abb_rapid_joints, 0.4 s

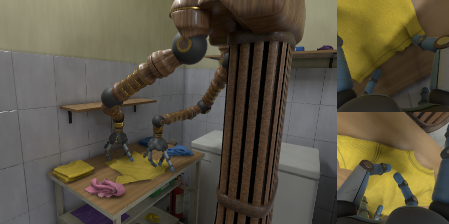R joints 46 47 -117 111 41 -85 -1, 449 -45 41, 1 1 -100, 20 98 1, 15, tips 0 -19 177, 140 0 162, 0 16 176, -137 0 165. L joints 10 62 -99 55 -112 64 140, 769 4 33, 7 -1 -100, 4 100 -1, 118, tips 0 75 179, 146 0 157, 0 -62 179, -146 0 157. Torso joints 526. Base. Camera -284 890 592, 57 -81 -17, -82 -58 3
T_ROB_R: MoveAbsJ [45.6,47.3,-116.9,110.5,40.6,-85.2,-1.1], vmax, fine, tool0;
T_ROB_R: g_MoveTo 14.8;
T_ROB_R: Set_thumb [0.0,-18.8,176.8];
T_ROB_R: Set_index [140.3,-0.1,162.4];
T_ROB_R: Set_middle [-0.1,15.7,175.8];
T_ROB_R: Set_ring [-136.7,-0.1,165.3];
T_ROB_L: MoveAbsJ [10.5,62.3,-99.4,54.7,-112.1,63.9,139.6], vmax, fine, tool0;
T_ROB_L: g_MoveTo 117.5;
T_ROB_L: Set_thumb [0.0,74.9,178.8];
T_ROB_L: Set_index [146.4,0.0,157.2];
T_ROB_L: Set_middle [0.3,-62.2,178.8];
T_ROB_L: Set_ring [-145.7,0.2,157.4];
Set_torso [526.5];
Set_base [0.0,0.0,0.0];

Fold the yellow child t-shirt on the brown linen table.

T_ROB_R: MoveAbsJ [48.1,49.2,-117.8,111.1,41.5,-83.5,-4.0], vmax, fine, tool0;
T_ROB_R: g_MoveTo 11.4;
T_ROB_R: Set_thumb [0.0,-17.7,177.6];
T_ROB_R: Set_index [143.5,-0.1,159.3];
T_ROB_R: Set_middle [-0.1,16.0,177.0];
T_ROB_R: Set_ring [-142.6,-0.1,160.6];
T_ROB_L: MoveAbsJ [12.7,62.2,-99.9,57.0,-112.4,63.8,139.4], vmax, fine, tool0;
T_ROB_L: g_MoveTo 84.0;
T_ROB_L: Set_thumb [0.0,57.4,178.8];
T_ROB_L: Set_index [146.9,0.0,157.0];
T_ROB_L: Set_middle [0.3,-43.2,178.9];
T_ROB_L: Set_ring [-145.8,0.2,157.3];
Set_base [0.2,0.0,0.0];
